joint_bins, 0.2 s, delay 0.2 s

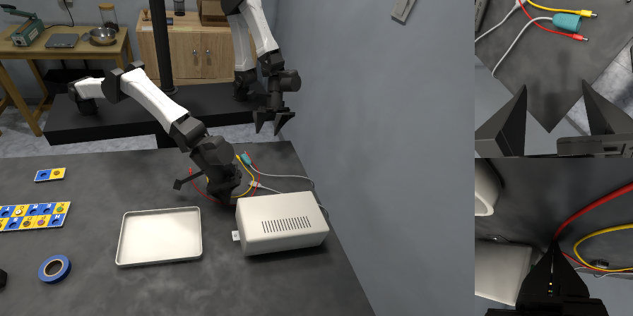R joints 39 68 43 31 79 -24, 546 111 14, 36 53 -77, -89 43 -12, 1. L joints -25 -21 157 16 70 101, 324 315 79, 53 -12 -84, -74 -54 -39, 75. Camera 973 -33 657, -66 25 -71, 28 96 8

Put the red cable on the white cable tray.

129 113 127 143 133 120 0 128 128 128 128 128 128 255
